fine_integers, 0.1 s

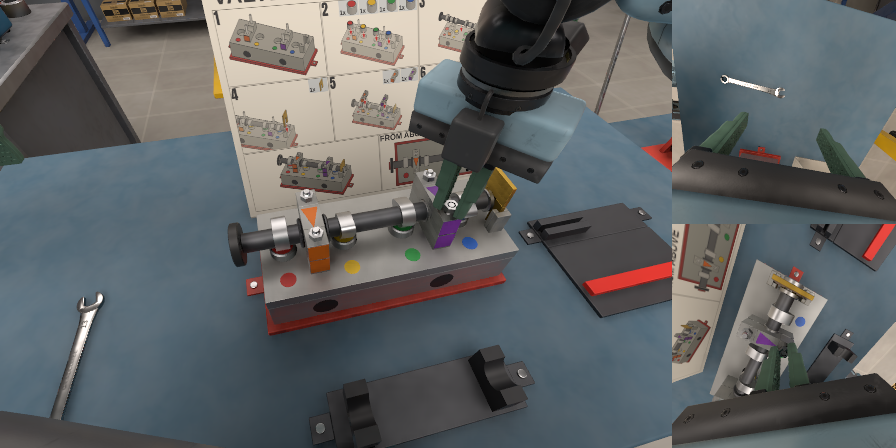R 453 -79 989, 1 0 -100, -49 -87 0, 12. L 362 336 1038, -1 1 -100, 94 35 -1, 96. Base. Head 8 51. Camera 212 11 1232, 62 8 -78, 13 -99 0
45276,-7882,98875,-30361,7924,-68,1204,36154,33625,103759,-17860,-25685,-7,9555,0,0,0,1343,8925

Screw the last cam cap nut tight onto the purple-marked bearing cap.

45206,-8074,98780,-27355,15404,-86,0,36177,33598,103771,-17858,-25685,-12,9555,-1,-12,-1,1340,8921
